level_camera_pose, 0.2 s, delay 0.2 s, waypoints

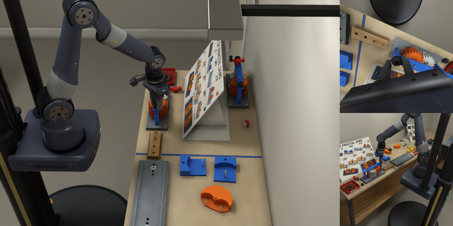R -78 1096 1282, 0 100 0, -59 0 81, 32. Base. Camera 2022, -2 67 75, 100 2 0
R480774570500600500441500581032 B500500500

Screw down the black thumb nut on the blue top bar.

R480774571500600500400500498032
